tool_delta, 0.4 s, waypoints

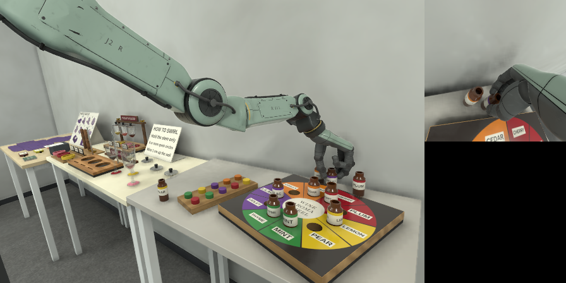R 372 324 730, 0 100 0, 100 0 3, 26, tips 20 32 149, 31 77 150, 8 77 150, -13 49 78. Base. Camera 384, -2 24 97, 100 8 0

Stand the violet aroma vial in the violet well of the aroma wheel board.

R498497471500500500485t501508498i499496499m500496498r500500494 B500500500
